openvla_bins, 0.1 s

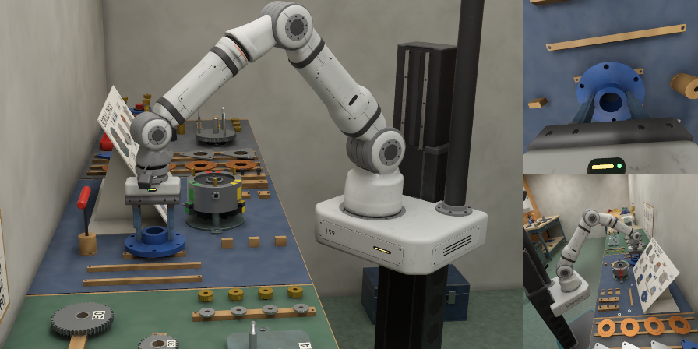R -227 126 1541, -1 96 29, -100 1 -7, 56. Base. Camera 611, 1 -96 -29

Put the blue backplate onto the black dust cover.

128 125 127 128 128 128 106 128 128 128
